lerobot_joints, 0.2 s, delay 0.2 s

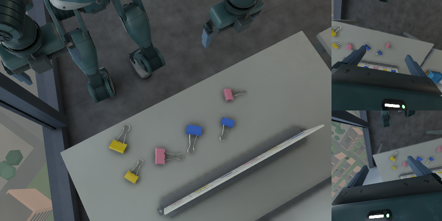R joints 130 40 -91 98 -55 110 -116, 378 -174 393, 0 0 -100, 0 100 0, 110. L joints 135 45 -115 92 -59 98 -138, 452 247 329, 0 0 -100, 0 100 0, 110. Torso joints 332. Base. Camera 713 -64 1003, -21 11 -97, 45 89 1
{"right_j1.pos": 130.2, "right_j2.pos": 40.4, "right_j3.pos": -90.6, "right_j4.pos": 97.8, "right_j5.pos": -54.7, "right_j6.pos": 109.8, "right_j7.pos": -116.4, "right_grip.pos": 100, "left_j1.pos": 134.6, "left_j2.pos": 44.6, "left_j3.pos": -114.7, "left_j4.pos": 91.6, "left_j5.pos": -59.4, "left_j6.pos": 97.9, "left_j7.pos": -137.7, "left_grip.pos": 100, "t1.pos": 332.4, "forward.pos": 0.0, "left.pos": 0.0, "turn_left.pos": 0.0}

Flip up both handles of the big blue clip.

{"right_j1.pos": 130.2, "right_j2.pos": 40.3, "right_j3.pos": -90.7, "right_j4.pos": 97.7, "right_j5.pos": -54.7, "right_j6.pos": 109.8, "right_j7.pos": -116.4, "right_grip.pos": 100, "left_j1.pos": 134.6, "left_j2.pos": 44.7, "left_j3.pos": -114.8, "left_j4.pos": 91.5, "left_j5.pos": -59.4, "left_j6.pos": 97.9, "left_j7.pos": -137.8, "left_grip.pos": 100, "t1.pos": 332.4, "forward.pos": 38.3, "left.pos": 34.3, "turn_left.pos": 0.2}
